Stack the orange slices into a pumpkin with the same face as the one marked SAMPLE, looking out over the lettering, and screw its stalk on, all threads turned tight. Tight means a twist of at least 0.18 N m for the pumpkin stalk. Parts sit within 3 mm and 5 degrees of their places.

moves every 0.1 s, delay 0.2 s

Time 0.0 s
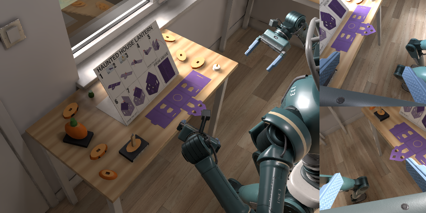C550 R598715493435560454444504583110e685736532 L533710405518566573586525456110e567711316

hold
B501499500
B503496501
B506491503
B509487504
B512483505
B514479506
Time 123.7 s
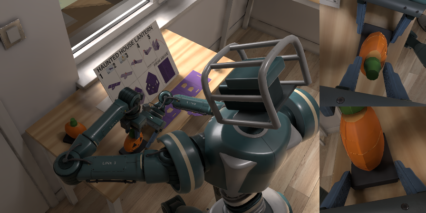C550 R478780440449554434421500561074e580755461 L473757434500600500591500459038e432711372

L500499500501442499500
L500500500500442500500
L500500500500442500500
L500500500500442500500e500499501
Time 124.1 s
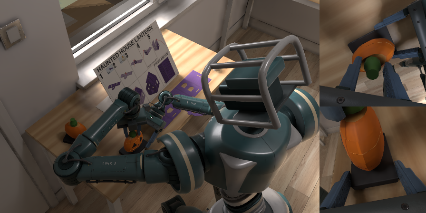C550 R478780440449554434421500561074e580755461 L473757434500600500592500540038e432711372

L500500500500442500500
L500500500500442500500
L500500500501442499500
L500500500501442500500
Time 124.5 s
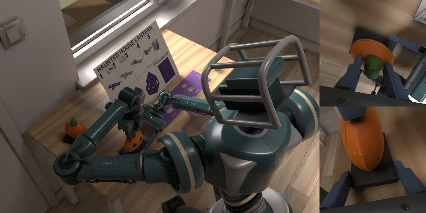C550 R478780440449554434421500561074e580755461 L473757434500600500532500595038e432711372

L500500500500445500462e499497500
L500500500500459500500
L500499500500475499500
L500500500500491499500
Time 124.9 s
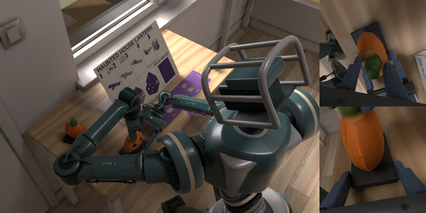C550 R478780440449554434421500561074e580755461 L473757434500600500460500592028e432711372

L500500500500503500500
L500500500500513500500
L500500500500523500500
L500500500500538500500
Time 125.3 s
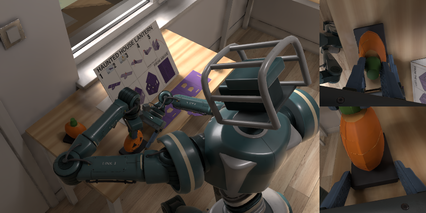C550 R478780440449554434421500561074e580755461 L473757434500600500459500591027e432711372

L500500500500552500500
L500500500500559501500
L500500500500561501500
L500500500499561501500
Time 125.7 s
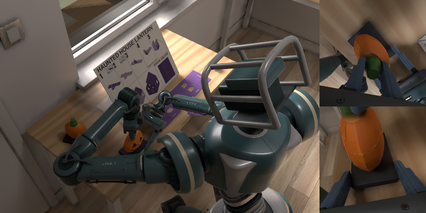C550 R478780440449554434421500561074e580755461 L473757434501600501525499597026e432711371

L500500500499561501500
L500500500500561501500e500498500
L500500500500561501500
L500500500500561501500
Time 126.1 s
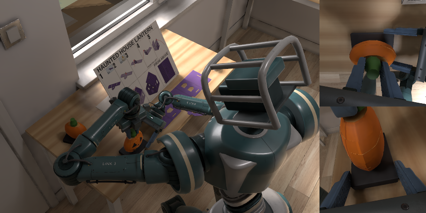C550 R478780440448554434421500561074e580755461 L473757434501600500590499543026e432711371

L500500500499561501500
L500500500500561501500
L500500500500561501500e500498501
L501500500500561501500
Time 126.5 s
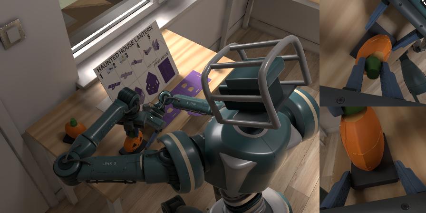C550 R478780440448554434421500561074e580755461 L473757434501600500591499458026e432711371

L501500501500561501500
L501500501500562501500
L500500501500562501500
L500500500501561500500e500498498
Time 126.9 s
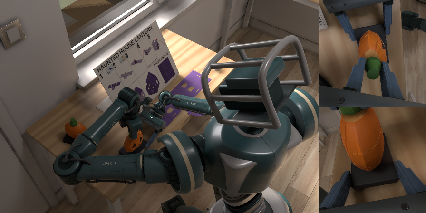C550 R478780440448554434421499561074e580755461 L473757434500600500526499403026e432711372

L501500500501561500500
L501500500500561500500
L501500500500561500500
L501500500500561500500e500497500
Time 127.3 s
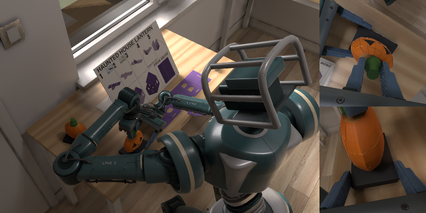C550 R478780440448554434421499561074e580755461 L473757434500600500442500418026e432710372

L501500500500561500500
L501500500500561500500
L501500500500559501512
L500500500500546501500
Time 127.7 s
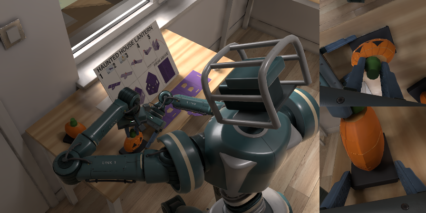C550 R478780440449554434421500561074e580755461 L473757434501600500400501492026e432710372

L500500500500531500500
L500500500500516500500
hold
hold
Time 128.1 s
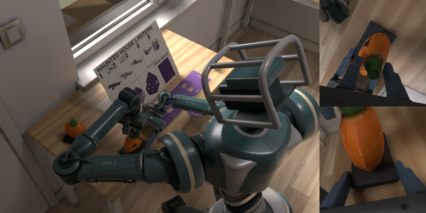C550 R478780440449554434421500561074e580755461 L474757434500600500409500540038e432710372

L500500500500493500500
L500500500500484500500
L500500500500467500500
L500500500500452500500e499497500
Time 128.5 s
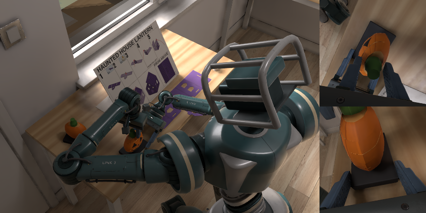C550 R478780440449554434421500561074e580755461 L474757434500600500405500531038e432710372

L500500500500444499500
L499500500501442499500
L499500500501442500500
L500500500500442500500
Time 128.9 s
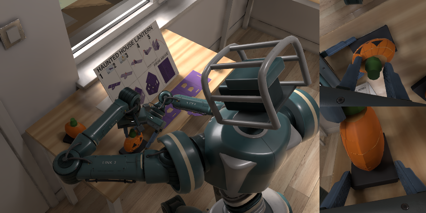C550 R478780440449554434421500561074e580755461 L473757434500600500409501458038e432710372

L501500500500442499500
L500501500500442499500
L500500500500442500500
L500500500500442500500
